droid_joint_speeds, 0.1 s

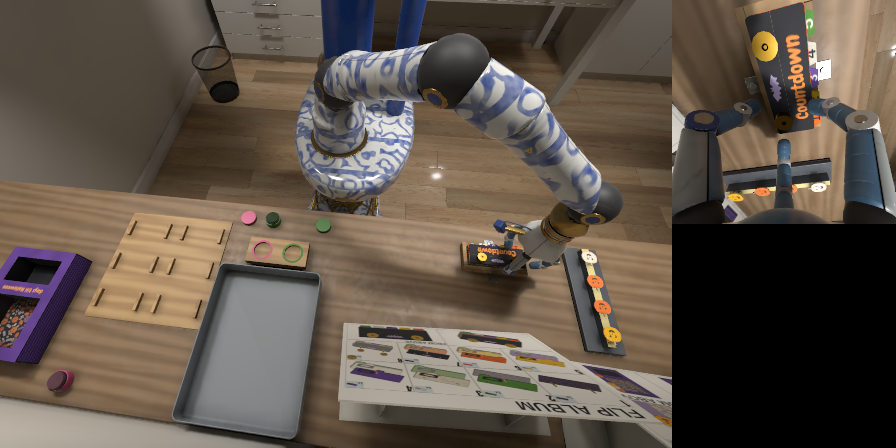R joints -39 51 29 80 -28 56 -63, 361 460 53, 0 -1 -100, -74 67 -1, 61, tips 0 -38 146, 33 19 146, -33 19 147. Torso joints 513. Base. Camera 682 81 746, -47 -8 -88, -12 99 -2

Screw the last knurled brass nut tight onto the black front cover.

[0.01, -0.04, 0.01, -0.01, 0.02, 0.04, -0.01, 0.57, 0.000, 0.000, 0.000, 0.000, 0.000, 0.000, 0.000, 0.000, 0.000, 0.000, 0.000, 0.000, 0.00]
